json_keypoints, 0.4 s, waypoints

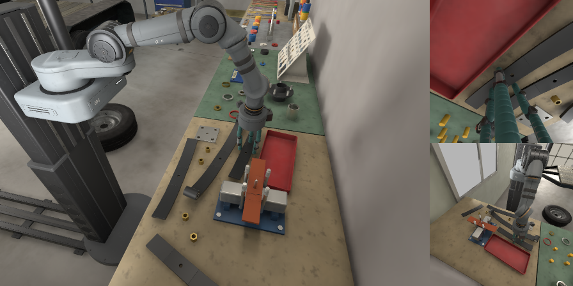R 634 167 18, 1 12 -99, -14 -98 -12, 53. Base. Camera 633 -539 669, -14 72 -68, 98 21 2
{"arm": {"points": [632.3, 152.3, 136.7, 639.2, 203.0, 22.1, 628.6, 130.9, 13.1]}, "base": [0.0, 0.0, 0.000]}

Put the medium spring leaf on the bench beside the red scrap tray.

{"arm": {"points": [631.2, 152.8, 136.7, 639.6, 210.7, 22.9, 626.2, 123.4, 12.3]}, "base": [-0.2, 0.0, 0.000]}
